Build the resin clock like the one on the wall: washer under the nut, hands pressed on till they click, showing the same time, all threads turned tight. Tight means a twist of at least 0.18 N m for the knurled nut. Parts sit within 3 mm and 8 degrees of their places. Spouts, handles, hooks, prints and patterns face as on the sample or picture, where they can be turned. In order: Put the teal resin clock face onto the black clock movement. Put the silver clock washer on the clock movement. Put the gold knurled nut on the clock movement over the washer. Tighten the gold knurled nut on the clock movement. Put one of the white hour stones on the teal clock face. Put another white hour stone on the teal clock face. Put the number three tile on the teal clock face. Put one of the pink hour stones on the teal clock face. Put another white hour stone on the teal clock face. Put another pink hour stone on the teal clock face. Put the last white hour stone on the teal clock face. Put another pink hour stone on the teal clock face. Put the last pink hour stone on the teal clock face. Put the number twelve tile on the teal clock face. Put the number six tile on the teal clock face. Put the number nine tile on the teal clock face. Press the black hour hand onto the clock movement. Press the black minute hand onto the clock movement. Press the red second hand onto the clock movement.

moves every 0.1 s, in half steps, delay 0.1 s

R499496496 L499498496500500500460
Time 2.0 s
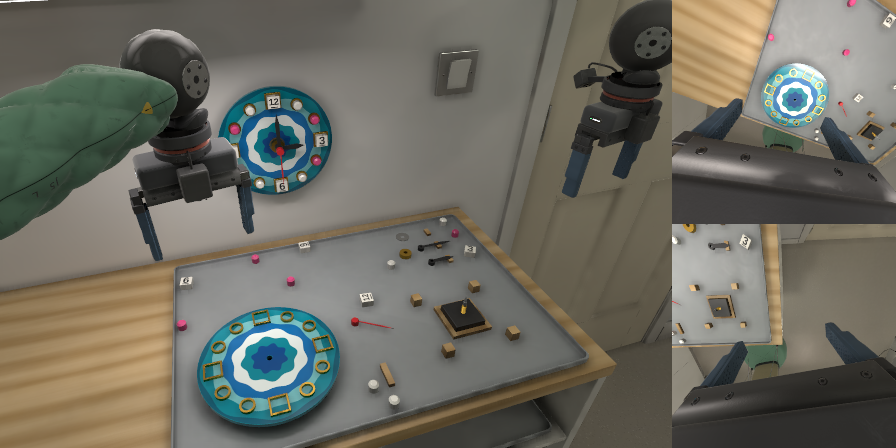C534 R595584401500600500588500547110e703495340 L449584366500600500588500547110e404546249

R506492495 L505500497500500500460
R512488495 L515502498500500500460
R526478495505504506500 L534508497500502500460
R543464494509508511500 L553516497500504500469
R562452493514510517500 L571526498500506500500
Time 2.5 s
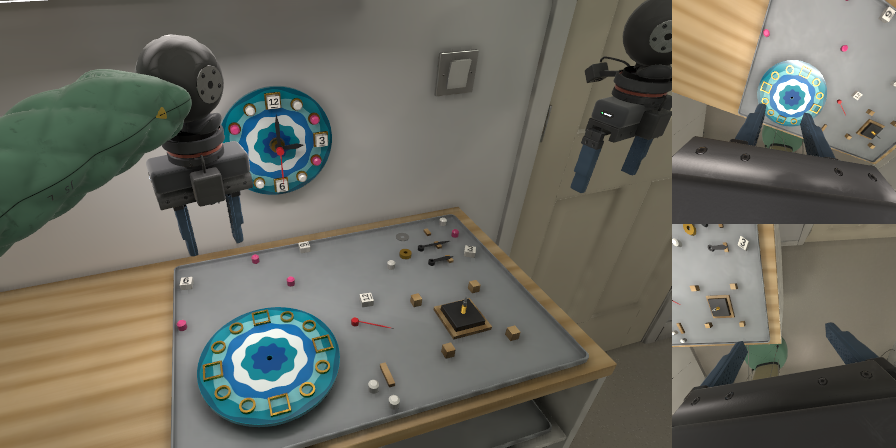C534 R599581400497600502589501545110e707496338 L454586367500600500589500546040e405547250

R575442493517514520500 L584536499500508500500
R577440493519516522500 L582548499500510500500
R573442494519516522500 L573552498500510500500e516524538
R566444496517514520500 L563562499501510498500e517524536
R558450494516512515500 L556572500501510498500e517532536
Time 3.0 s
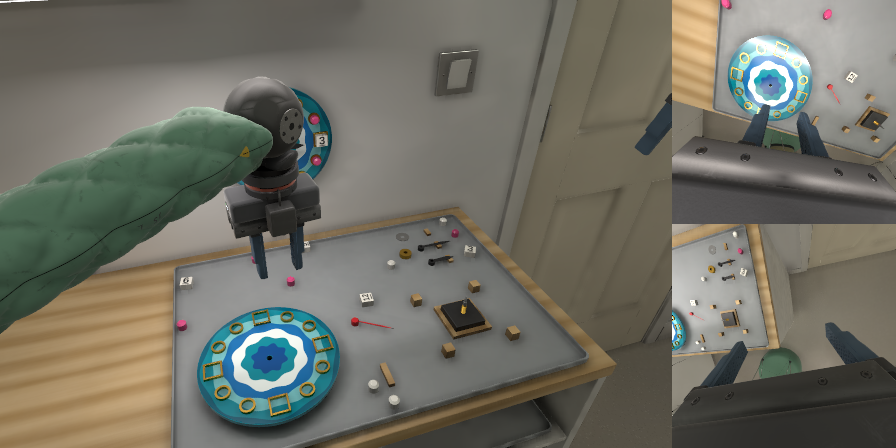C534 R620565399478595521593514534110e739522320 L477600366500600500593500538039e409552260

R548460493511508512500 L549580497500510500500
R533470493507504506500 L538586497502510501500
R520482495502502501500 L528588498501510498500
L518582497501508498500
L507562498
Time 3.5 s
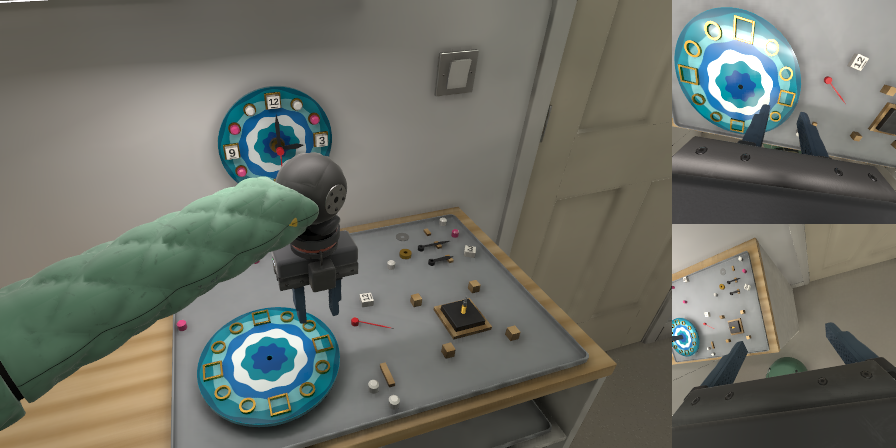C534 R628559399474593527594517531110e746537317 L486623367500600500596500530039e411563265

L503542497502502501500
L501520496
hold
hold
hold
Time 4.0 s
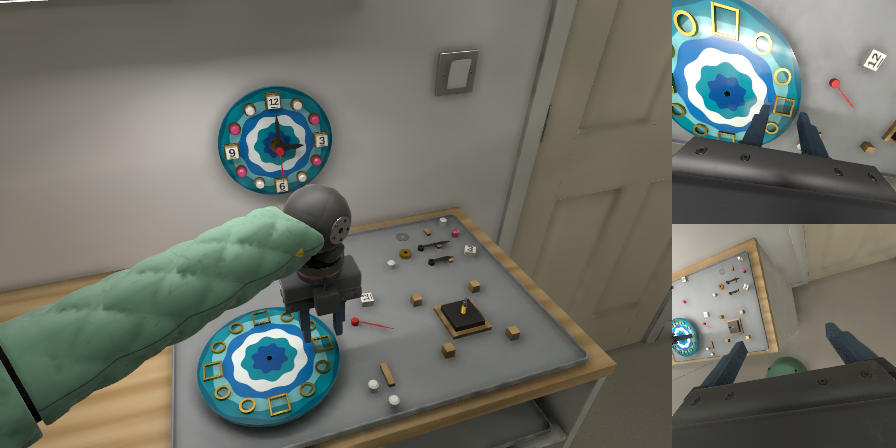C534 R629559399474593527594517531110e746537317 L487629366500600501596500529039e411567265

R499496496 L499498498
hold
hold
R500494494 L499496498
R500492492 L499494496
hold
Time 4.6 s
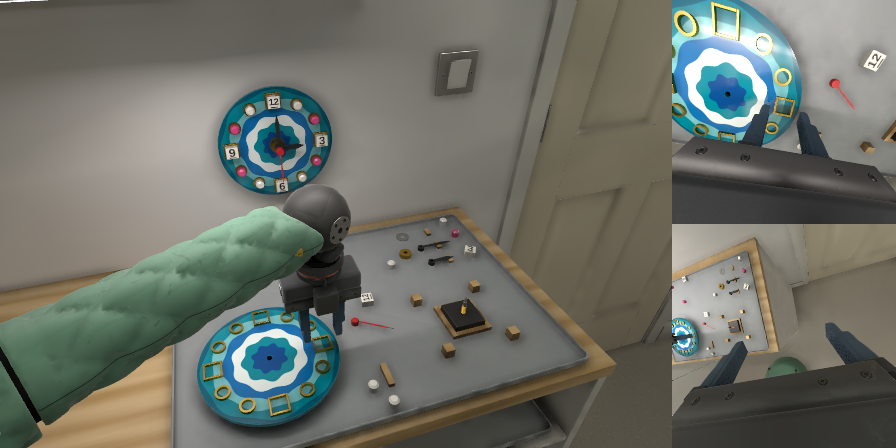C534 R628558398474593527594517531110e746537317 L487629366500600500596500529039e411567265

hold
L499498498
hold
L499502498
L501512498
L500520500498500499500
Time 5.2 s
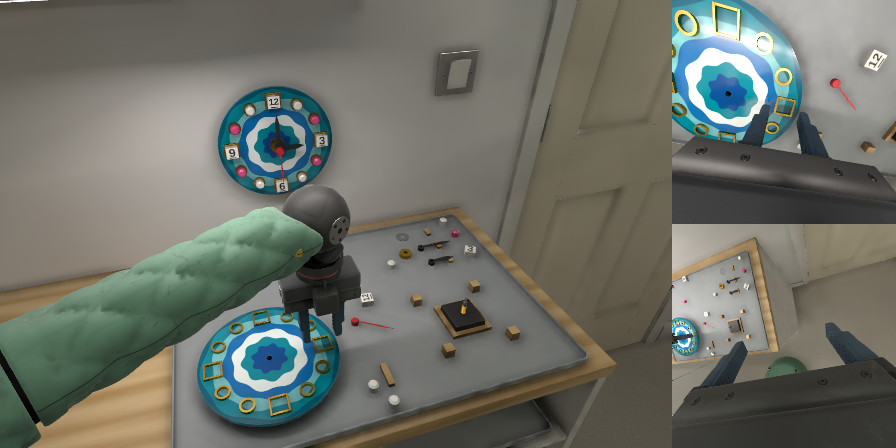C534 R628558398474593527594517531110e746537317 L487630366500600500596500529039e411567265

L498522499
L499520498
L499514496
L499506498
hold
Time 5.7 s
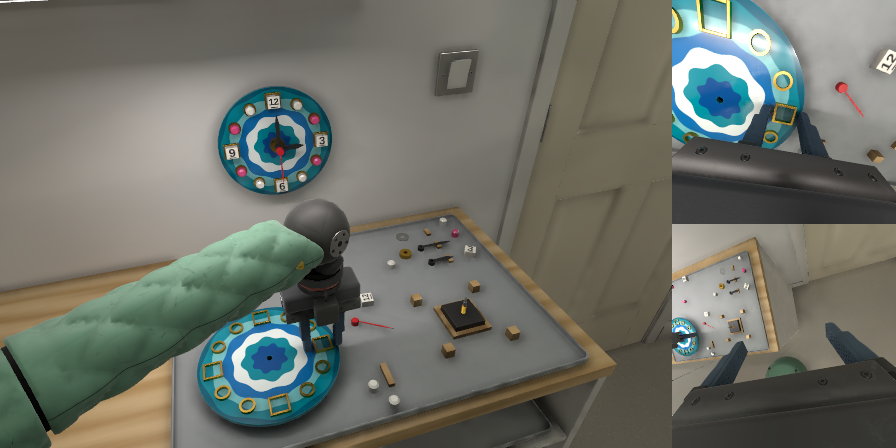C534 R628558398474593527594517531110e746537317 L487635367500600499596500529039e411570266

hold
L501498498502500501461
hold
L499498496500500500500
hold
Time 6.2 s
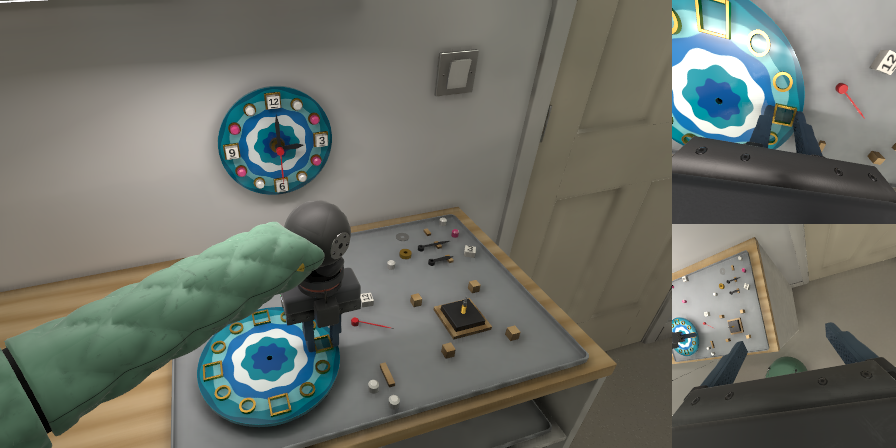C534 R628558398474593527594517531110e746537317 L487636367500600500596500529029e411570265

hold
L499496498
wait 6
L501486496
L502476499e509488513
L512464501
L527452506
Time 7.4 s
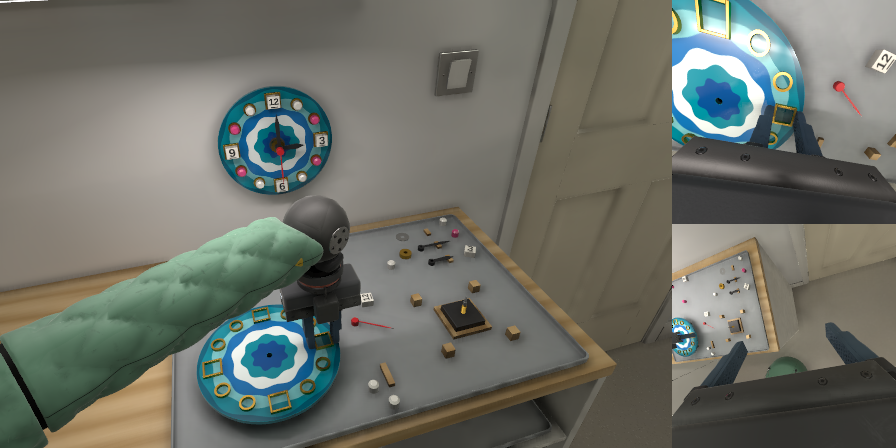C534 R628558398474593527594517531110e746537317 L488632367501600500596499529029e411567266

L552454513
L573462521
L586472525
L592476527
L595480525e562492574
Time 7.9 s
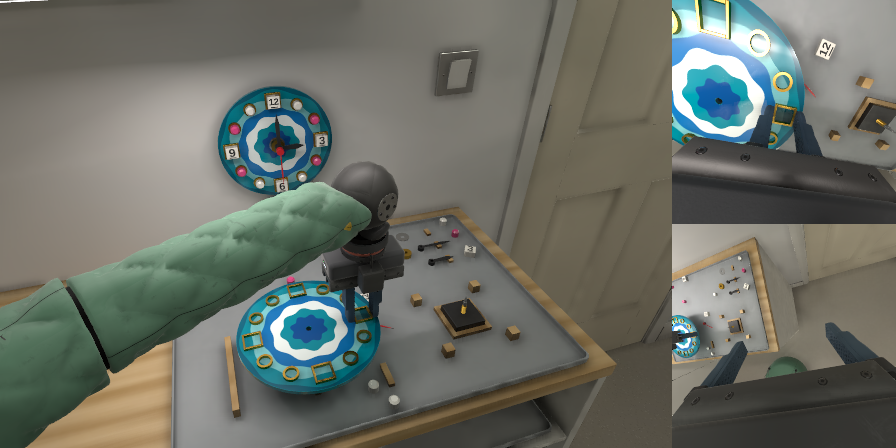C534 R629558398474593527594517531110e746537317 L505624372500600500596500529029e419564276

L595484525e566490573
L593486525
L595490525
L592488527
L594492527
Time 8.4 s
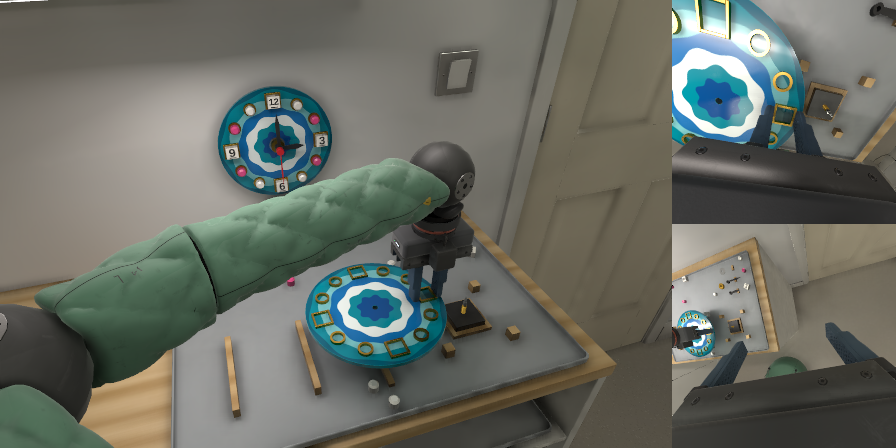C534 R628558398474593527594517531110e746536317 L531621380500600500596500529029e435562294

L592492527
L595494525
L593496525
L589496524
L575498520
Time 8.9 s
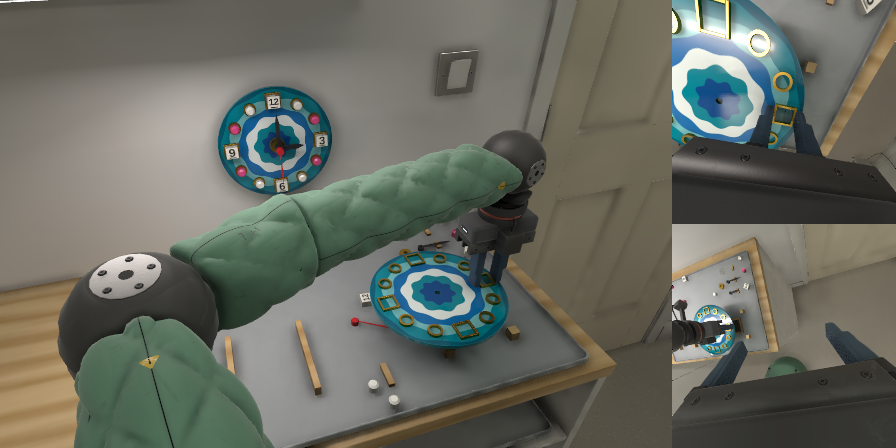C534 R628558398474593527594517531110e746536317 L559621388500600500596500529029e459562311

L556502514
L533504508
L516504503
L504502499499500502500
hold
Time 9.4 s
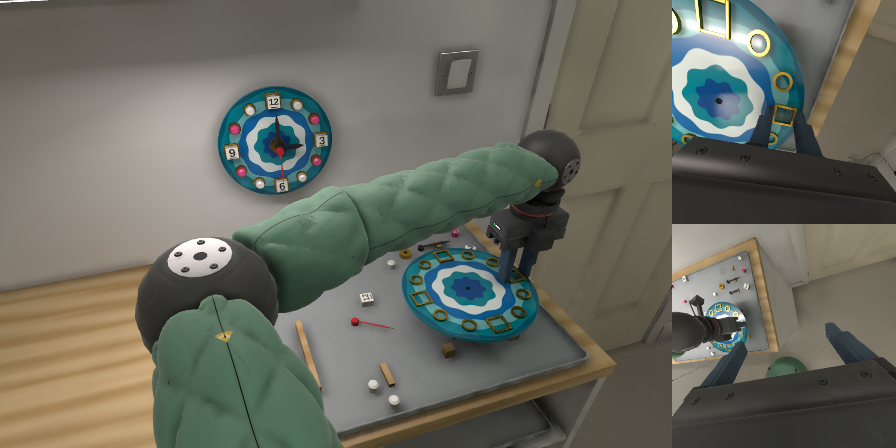C534 R628558398474593527594517531110e746535316 L568623391500600500596500529029e466563315

hold
hold
L499498498
L499502498
L499506496
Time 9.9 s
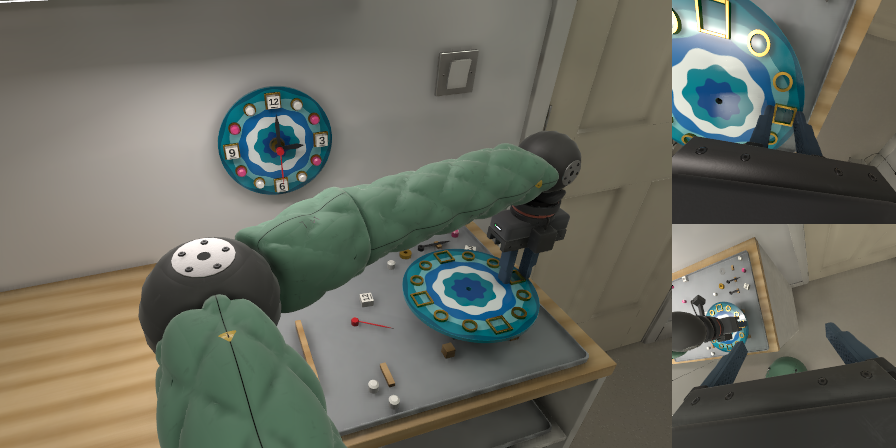C534 R629558398474593527594517531110e746535316 L568624391500600500596500529029e467564315

L499506496
L499506498
L499506498
L499508498
L499508498501500502500
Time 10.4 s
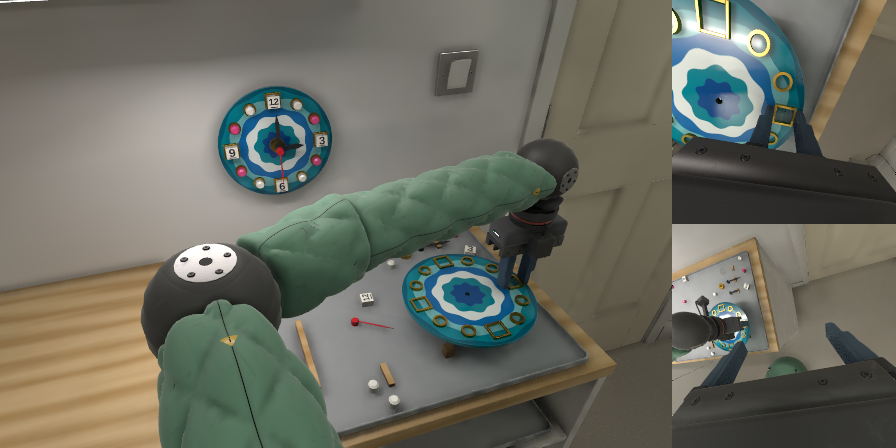C534 R628558398474593527594517531110e746535316 L568626391500600500596500529029e467565315

L499506498
L499502496
L499500496499500502500
L499496498
hold
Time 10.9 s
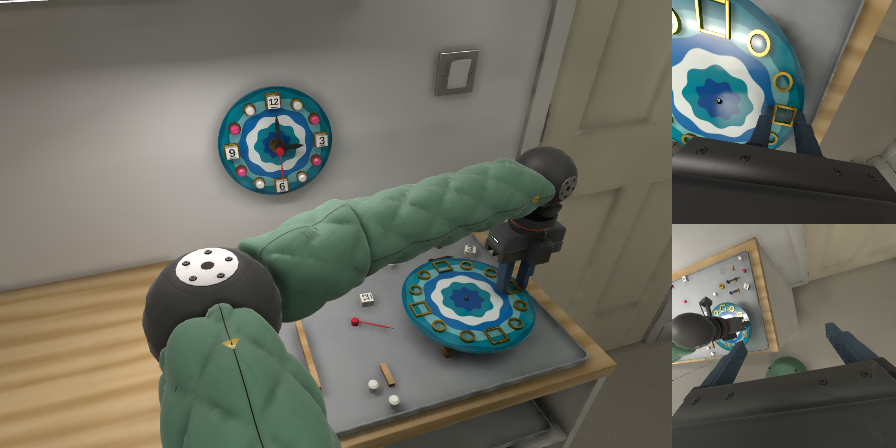C534 R628558398474593527594517531110e746535316 L568629391500600500596500529029e467566315

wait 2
L499496498
L496498499
L497504497
L499506498
L501506498
L499506498
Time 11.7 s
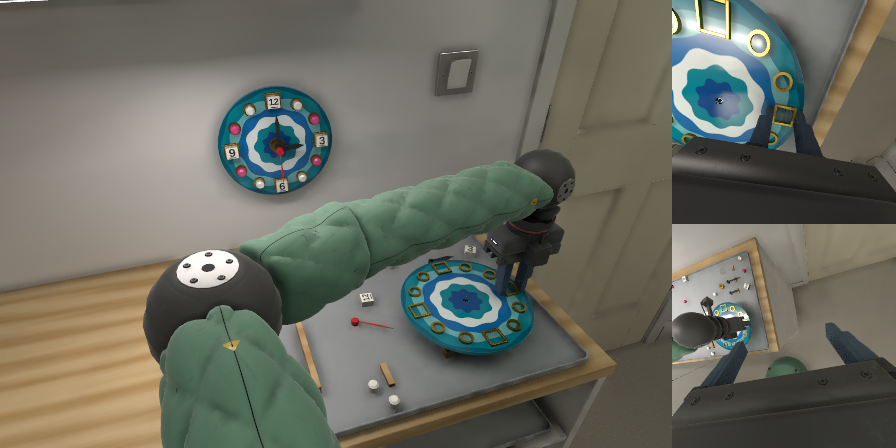C534 R628558398474593527594517531110e746535316 L568630391500600500596500529029e467567315

L499508496
L499508496
L499506496
L499506498
L499506498
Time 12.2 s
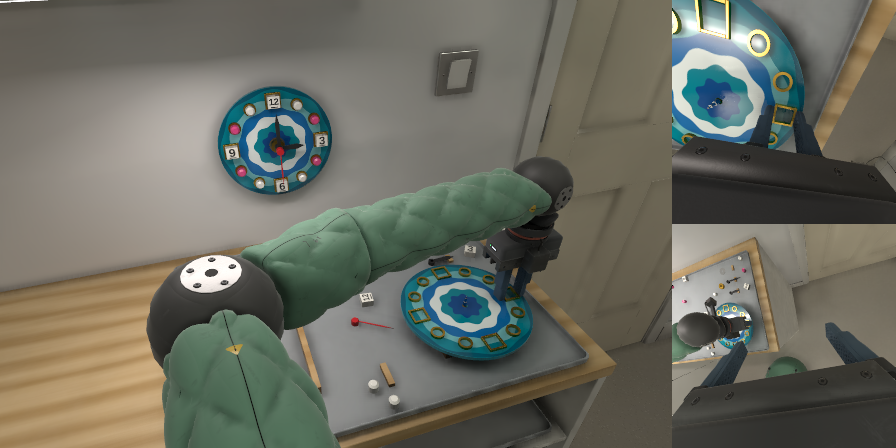C534 R628558398474593527594517531110e746535316 L568633391500600500596500529029e467569315

L499506498
L499506498
hold
hold
L499494498
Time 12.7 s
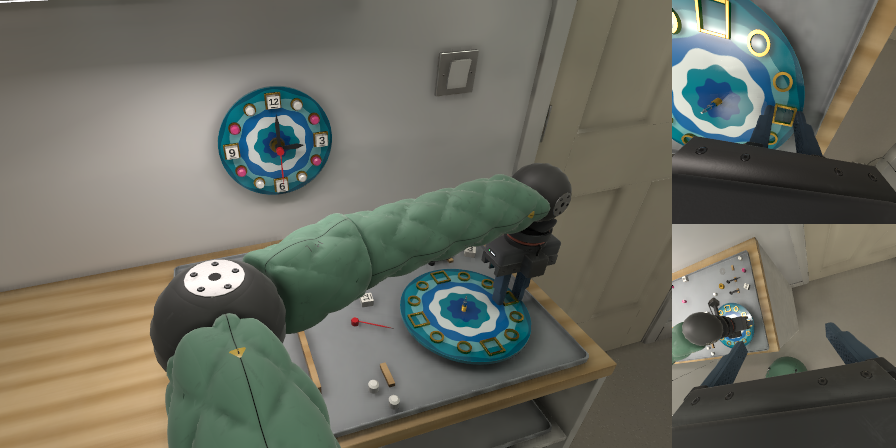C534 R628558398474593527594517531110e746535316 L568636391499600500596501529029e467570316

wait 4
L499496496499500502510
L497496497500500500500
L499496498
hold
hold
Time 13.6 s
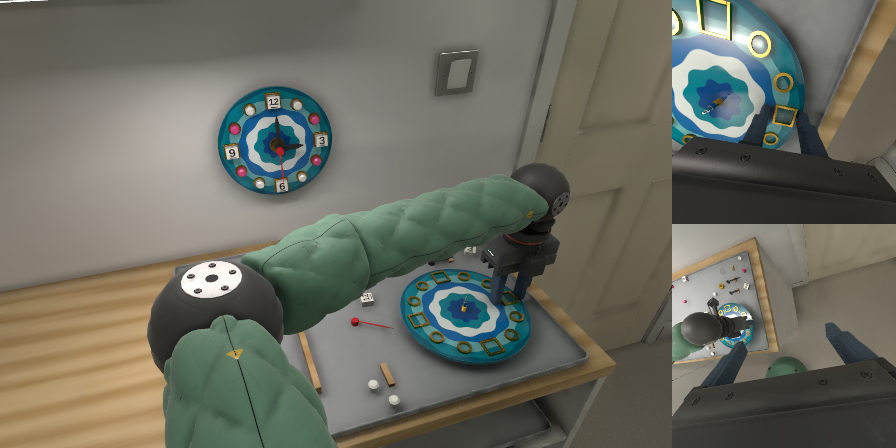C534 R628558398474593527594517531110e746535316 L568636391500600500596500529039e467570315

L499498498
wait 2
L499494498
L496488501
L491482508
L477482531502500501500
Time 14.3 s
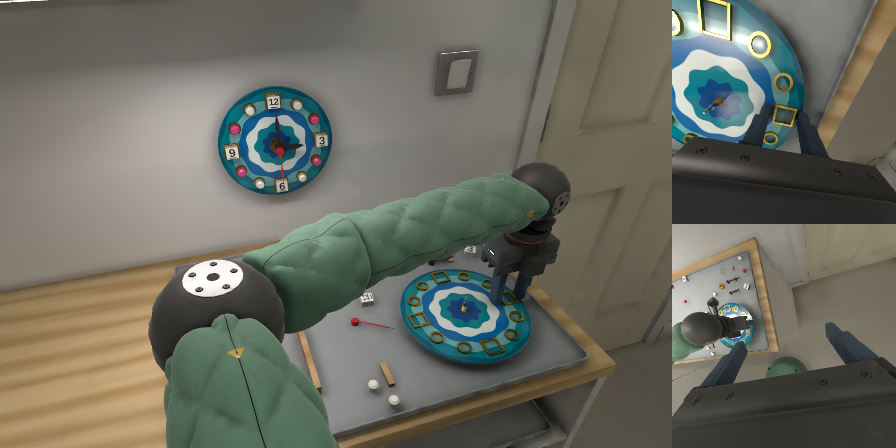C534 R628558398474593527594517531110e746535317 L568635392500600500596500529039e467570315

L460486553
L446490572504500501500
L439492582506500502500
L436494585508500502500
L435496587508500502500
